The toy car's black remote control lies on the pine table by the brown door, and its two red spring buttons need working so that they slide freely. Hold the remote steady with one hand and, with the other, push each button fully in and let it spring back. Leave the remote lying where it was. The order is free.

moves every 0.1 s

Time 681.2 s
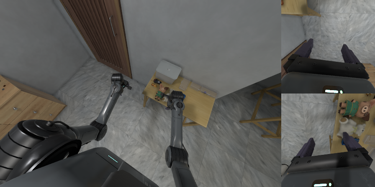C569 R561706307499600502527498596094e544640217 L462698336506600501436504423094e434649250

hold
B504503500
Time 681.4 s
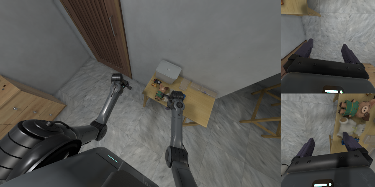C569 R561706307499600502527498596094e544640217 L462698336506600500436504423094e434649250

B515509500
B529517500
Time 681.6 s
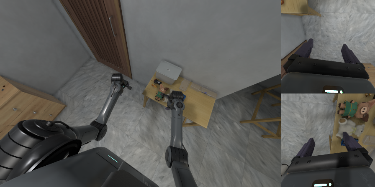C569 R561706306499600502527498596094e544640215 L462699336505600500436504423094e434649248

B539523500
B541525500
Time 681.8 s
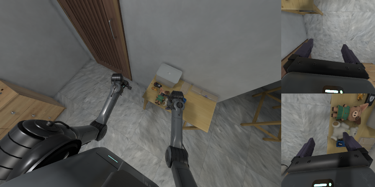C569 R561706307499600503527498596094e544641214 L462698337506600501436504423094e434649247

B536522499
B525516499
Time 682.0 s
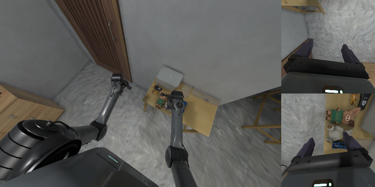C569 R561706307499600503527498596094e545641215 L462698337506600501436504423094e434649248

hold
hold
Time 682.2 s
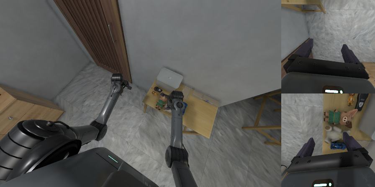C569 R561706307499600502527498596094e544640217 L462698337506600501436504423094e434649250

hold
hold
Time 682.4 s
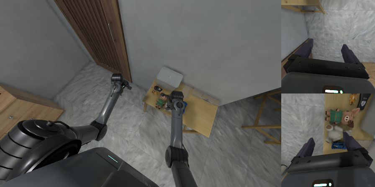C569 R561706306499600502527498596094e544640217 L462698336506600500436504423094e434649250

hold
hold
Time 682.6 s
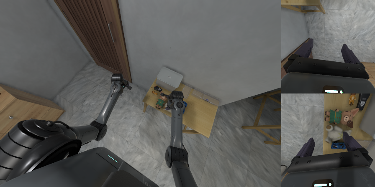C569 R561706307499600502527498596094e544640217 L462698336506600501436504423094e434649250

hold
hold
hold
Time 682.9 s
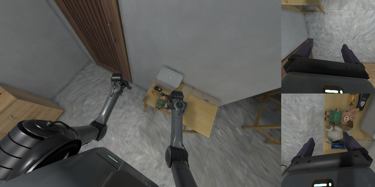C569 R561706307499600502527498596094e544640217 L462698336506600501436504423094e434649250

L501500502501502500500
L504500507503506501500
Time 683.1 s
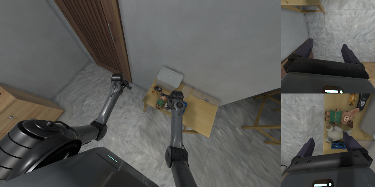C569 R561706307499600502527498596094e544640217 L462698337505600501434505425094e434649250

L509500514507511502500
L515500521511518503500
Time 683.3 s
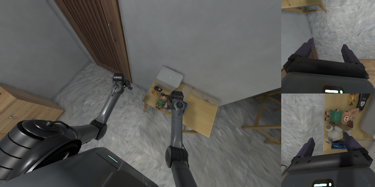C569 R561706307499600502527498596094e544640217 L465698341504600507427508432094e434649251

L522500527514525505500
L529498532518531506500
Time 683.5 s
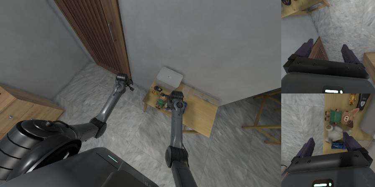C569 R561706307499600502527498596094e544640217 L470698347502598518414511450094e433649254

L536497535521537507500e495498515
L544496534523542508500e496497517
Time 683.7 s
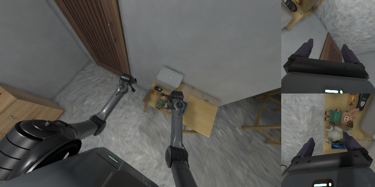C569 R561706307499600502527498596094e544640217 L479698355504594533403512480094e432648257

L552495531524546510500e494496518
L558495525526550511500e492495520
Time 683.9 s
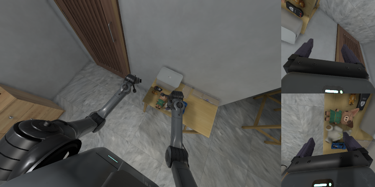C569 R561706307499600502527498596094e544640217 L490696361511587547402504517094e430647262

L562497515527552512500e491494519
L564500504527553512500e491494519
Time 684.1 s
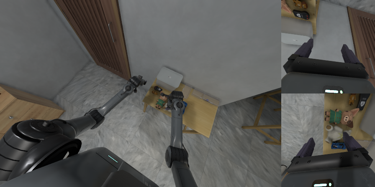C569 R561706307499600502527498596094e544641217 L504696364524578557416487553094e429646266

L560502495528555513500e488492522
L546503492530558517500
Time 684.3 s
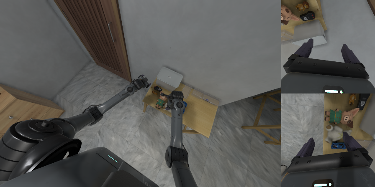C569 R561706307499600502527498596094e544641217 L517697362541569559447465577094e426645271

L525505491530559521500
L505511489528556523500
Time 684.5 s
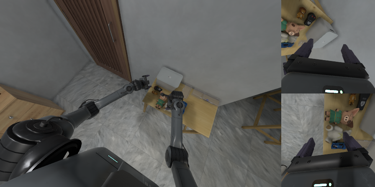C569 R561706307499600502527498596094e544640217 L521698361554565554490442581094e421641279

L489517486524552522500
L477521484519547520500
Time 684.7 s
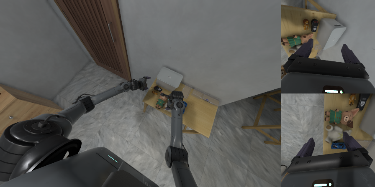C569 R561706307499600502527498596094e544640217 L518702357562566543529430566094e415636286

L467522485515541517500
L462521486511535514500e476476521
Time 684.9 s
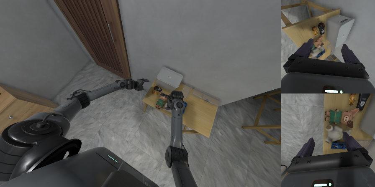C569 R561706307499600502527498596094e544640217 L510707354564570531554430546094e409631291

L461519488508529512500e480477518
L464514491505522509500
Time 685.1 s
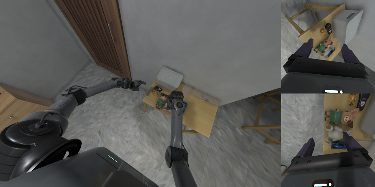C569 R561706307499600502527498596094e544641217 L501711352564574523568433530094e404625295

L473509493503516507500
L482506495502510504500
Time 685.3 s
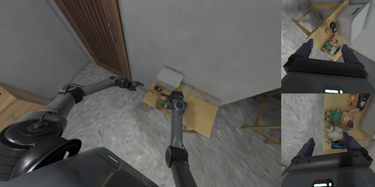C569 R561706307499600502527498596094e544640217 L496712350562576518573435521094e402623297

L492503498501505502500
hold
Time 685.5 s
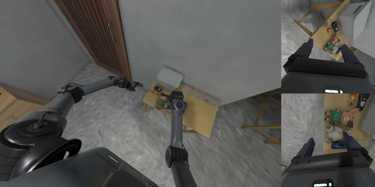C569 R561706307499600502527498596094e544640217 L495713350562577516574436519094e401622297

hold
hold
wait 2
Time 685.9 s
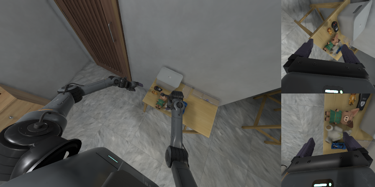C569 R561706307499600502527498596094e544640217 L495713350562577516574436519094e401622297

R499500502501498500500
R498500504501495499500
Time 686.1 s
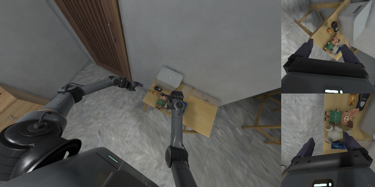C569 R561706307499600503525498597094e544640217 L495713350562577516574436519094e401622297

R497500506502492498500
R496500509503489498500
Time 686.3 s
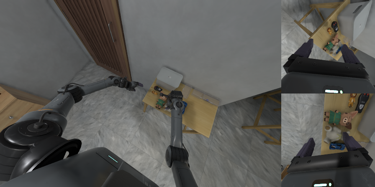C569 R560706308500600504520496598094e545640217 L495713350562577516574436519094e401622297

R495501511503486497500
R493501514504483496500
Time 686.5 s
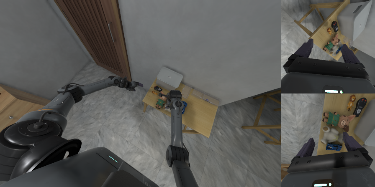C569 R559706311502600507509493599094e546640218 L495713350562577516574436519094e401622297

R492500516505480496500e499498504
R491500517505477495500e498498504
